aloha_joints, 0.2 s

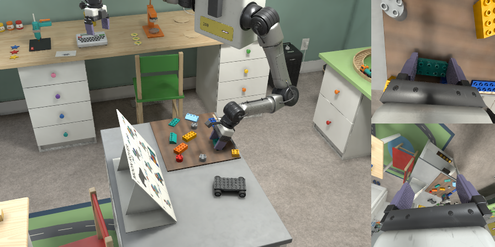R joints 95 60 -80 99 97 -97 117, 526 -347 437, 6 10 -99, -97 -22 -8, 94. L joints -13 23 -4 116 29 -76 -19, 377 276 32, 36 -22 -91, -52 -86 0, 62. Torso joints 489. Base. Camera 1530 1174 1206, -58 -55 -59, -69 72 1
[-0.221, 0.393, -0.065, 2.021, 0.510, -1.332, -0.324, 0.66, 1.655, 1.044, -1.396, 1.727, 1.690, -1.699, 2.048, 1.00, 0.489, 0.000, 0.000, 0.000]

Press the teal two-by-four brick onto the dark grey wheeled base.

[-0.220, 0.394, -0.064, 2.027, 0.511, -1.338, -0.320, 0.56, 1.655, 1.044, -1.396, 1.727, 1.690, -1.699, 2.048, 1.00, 0.489, 0.000, 0.000, 0.000]
